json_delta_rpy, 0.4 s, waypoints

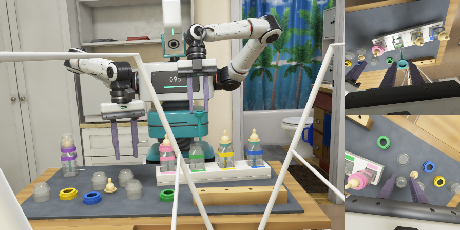R 552 -150 985, 5 2 -100, 34 -94 0, 45. L 482 85 1105, 35 0 -94, 0 100 0, 36. Base. Camera 1524 50 1285, -98 -5 -18, -4 100 -5

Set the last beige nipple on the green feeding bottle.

{"right": {"position": {"x": 17.0, "y": -57.1, "z": -41.9}, "rotation": {"roll": -1.0, "pitch": 2.5, "yaw": -4.6}}, "left": {"position": {"x": -12.4, "y": -13.9, "z": -10.9}, "rotation": {"roll": -0.2, "pitch": 0.4, "yaw": -0.1}, "grip": 0.26}}
